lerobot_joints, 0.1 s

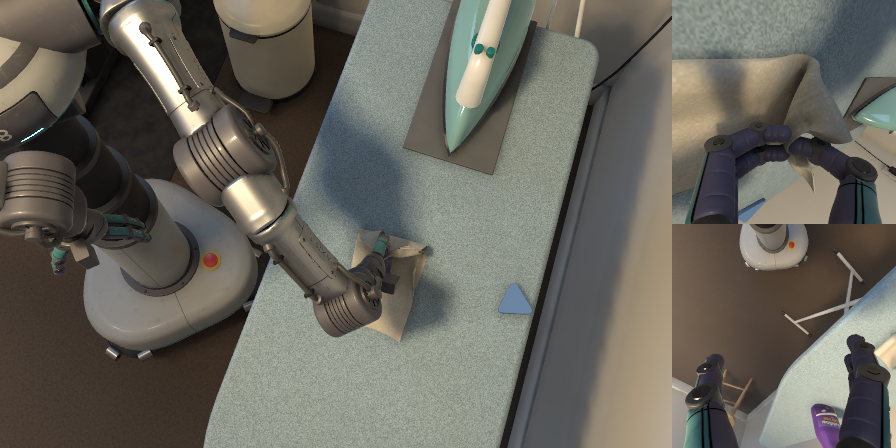R joints 140 -5 55 95 -34 -61 -22, 273 42 1101, 0 0 -100, 0 100 0, 83, tips 0 -50 96, 8 49 97, -8 49 97. L joints 89 3 -22 41 -13 -69 -40, 377 355 912, -36 52 -77, -65 46 61, 0, tips 0 8 84, 8 -1 84, -8 -1 84. Torso joints 407. Camera 583 182 1843, -29 14 -95, 44 90 0
{"right_j1.pos": 140.5, "right_j2.pos": -5.2, "right_j3.pos": 55.3, "right_j4.pos": 95.2, "right_j5.pos": -33.7, "right_j6.pos": -60.7, "right_j7.pos": -22.3, "right_grip.pos": 100, "right_thumb_x.pos": 0.0, "right_thumb_y.pos": -49.8, "right_thumb_z.pos": 96.1, "right_index_x.pos": 7.6, "right_index_y.pos": 49.0, "right_index_z.pos": 96.9, "right_middle_x.pos": -7.6, "right_middle_y.pos": 49.0, "right_middle_z.pos": 96.9, "left_j1.pos": 89.4, "left_j2.pos": 3.3, "left_j3.pos": -22.1, "left_j4.pos": 40.8, "left_j5.pos": -13.1, "left_j6.pos": -68.6, "left_j7.pos": -39.7, "left_grip.pos": 0, "left_thumb_x.pos": 0.0, "left_thumb_y.pos": 7.9, "left_thumb_z.pos": 84.1, "left_index_x.pos": 7.6, "left_index_y.pos": -1.2, "left_index_z.pos": 84.2, "left_middle_x.pos": -7.6, "left_middle_y.pos": -0.8, "left_middle_z.pos": 84.3, "t1.pos": 407.2}

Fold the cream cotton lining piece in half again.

{"right_j1.pos": 140.5, "right_j2.pos": -5.2, "right_j3.pos": 55.3, "right_j4.pos": 95.2, "right_j5.pos": -33.7, "right_j6.pos": -60.7, "right_j7.pos": -22.3, "right_grip.pos": 100, "right_thumb_x.pos": 0.0, "right_thumb_y.pos": -49.8, "right_thumb_z.pos": 96.1, "right_index_x.pos": 7.6, "right_index_y.pos": 49.0, "right_index_z.pos": 96.9, "right_middle_x.pos": -7.6, "right_middle_y.pos": 49.0, "right_middle_z.pos": 96.9, "left_j1.pos": 89.0, "left_j2.pos": 0.4, "left_j3.pos": -22.4, "left_j4.pos": 39.0, "left_j5.pos": -13.1, "left_j6.pos": -65.0, "left_j7.pos": -35.2, "left_grip.pos": 0, "left_thumb_x.pos": 0.0, "left_thumb_y.pos": 0.1, "left_thumb_z.pos": 78.1, "left_index_x.pos": 7.6, "left_index_y.pos": 3.4, "left_index_z.pos": 80.3, "left_middle_x.pos": -7.6, "left_middle_y.pos": 5.1, "left_middle_z.pos": 80.4, "t1.pos": 407.2}
